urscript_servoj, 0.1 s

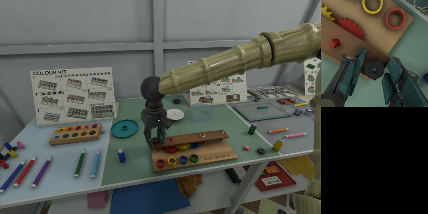R joints 134 37 56 127 -63 -68 60, 550 -85 876, 0 0 -100, -24 97 0, 39. Torso joints 435. Base. Camera 137 -19 1304, 82 -18 -54, -21 -98 0
servoj([2.3430, 0.6484, 0.9823, 2.2146, -1.1068, -1.1869, 1.0522])
rq_move(165)
set_torso([0.435])
set_base([0.000, 0.000, 0.0000])

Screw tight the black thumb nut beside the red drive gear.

servoj([2.2918, 0.6737, 1.0410, 2.2141, -1.1355, -1.2331, 0.6150])
set_base([0.000, 0.000, 0.0003])
